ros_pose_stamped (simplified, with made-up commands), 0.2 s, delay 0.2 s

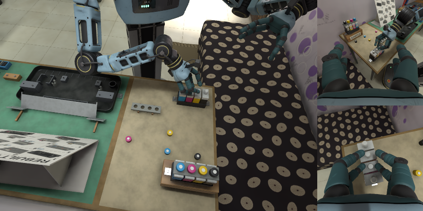R 426 80 109, 42 53 -73, 78 -62 0, 22, tips 19 -19 131, 19 19 131, -19 19 131, -19 -19 131. L 421 280 290, 32 -85 -41, -94 -35 1, 112, tips 19 66 131, 19 -66 131, -19 -66 131, -19 66 131. Base. Camera 785 -204 679, -48 17 -86, 29 96 3
right_pose: {position: {x: 0.4262, y: 0.0796, z: 0.1090}, orientation: {x: -0.838, y: -0.406, z: -0.328, w: 0.159}}
right_gripper: {position: 0.0215}
right_thumb: {thumb_x: 0.0186, thumb_y: -0.0189, thumb_z: 0.1310}
right_index: {index_x: 0.0186, index_y: 0.0188, index_z: 0.1313}
right_middle: {middle_x: -0.0186, middle_y: 0.0193, middle_z: 0.1310}
right_ring: {ring_x: -0.0186, ring_y: -0.0193, ring_z: 0.1310}
left_pose: {position: {x: 0.4207, y: 0.2795, z: 0.2905}, orientation: {x: 0.693, y: -0.476, z: 0.443, w: 0.312}}
left_gripper: {position: 0.1117}
left_thumb: {thumb_x: 0.0186, thumb_y: 0.0661, thumb_z: 0.1310}
left_index: {index_x: 0.0186, index_y: -0.0662, index_z: 0.1310}
left_middle: {middle_x: -0.0186, middle_y: -0.0662, middle_z: 0.1310}
left_ring: {ring_x: -0.0186, ring_y: 0.0662, ring_z: 0.1310}
base: {forward: 0.0000, left: 0.0000, turn_left: 0.000}

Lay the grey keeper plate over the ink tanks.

right_pose: {position: {x: 0.4257, y: 0.0721, z: 0.1304}, orientation: {x: -0.836, y: -0.410, z: -0.327, w: 0.160}}
right_gripper: {position: 0.0219}
right_thumb: {thumb_x: 0.0186, thumb_y: -0.0184, thumb_z: 0.1314}
right_index: {index_x: 0.0186, index_y: 0.0182, index_z: 0.1315}
right_middle: {middle_x: -0.0186, middle_y: 0.0195, middle_z: 0.1310}
right_ring: {ring_x: -0.0186, ring_y: -0.0196, ring_z: 0.1309}
left_pose: {position: {x: 0.4206, y: 0.2795, z: 0.2905}, orientation: {x: 0.693, y: -0.476, z: 0.443, w: 0.311}}
base: {forward: -0.0001, left: 0.0000, turn_left: 0.000}
